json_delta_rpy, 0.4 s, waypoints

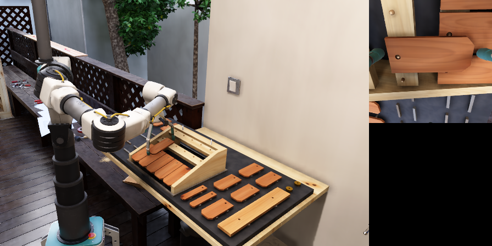R 441 -110 116, 7 33 -94, -100 1 -7, 159, tips 0 -85 200, 74 43 200, -75 43 199. Base. Camera 294 -1411 764, 20 90 -39, 98 -20 3

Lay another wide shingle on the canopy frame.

{"arm": {"position": {"x": 8.8, "y": 19.9, "z": 56.3}, "grip": 0.92, "thumb": {"thumb_x": 0.0, "thumb_y": -0.6, "thumb_z": 0.6}, "index": {"index_x": 1.0, "index_y": 1.0, "index_z": 0.0}, "middle": {"middle_x": 0.0, "middle_y": 0.2, "middle_z": 0.2}}, "base": {"forward": -0.4, "left": 0.3, "turn_left": -0.1}}
